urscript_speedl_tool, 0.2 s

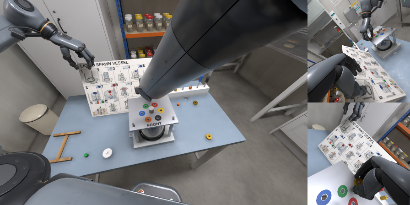R -29 344 347, -3 100 4, -46 -5 89, 20, tips 14 27 123, 25 61 124, 6 66 125, -14 43 56. L -329 260 461, 0 100 0, -99 0 -17, 40, tips 16 -18 123, 26 -75 125, 6 -75 125, -13 -40 67. Base. Head 10 48. Camera 541, 0 74 67, 100 0 0

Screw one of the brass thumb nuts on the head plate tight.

speedl(in_tool([-0.002, 0.000, 0.002, -0.01, 0.01, -0.11]), a=5) # right
rq_move(198) # right
set_thumb([-0.003, -0.029, 0.005]) # right
set_index([0.000, 0.013, 0.003]) # right
set_middle([0.000, 0.015, 0.005]) # right
set_ring([0.000, 0.000, 0.000]) # right
speedl(in_tool([0.000, 0.000, 0.000, 0.00, 0.00, 0.02]), a=5) # left
rq_move(148) # left
set_thumb([0.000, 0.000, 0.000]) # left
set_index([0.000, 0.000, 0.000]) # left
set_middle([0.000, 0.000, 0.000]) # left
set_ring([0.000, 0.000, 0.000]) # left
set_base([0.000, 0.000, 0.00])
set_head([0.00, 0.00])
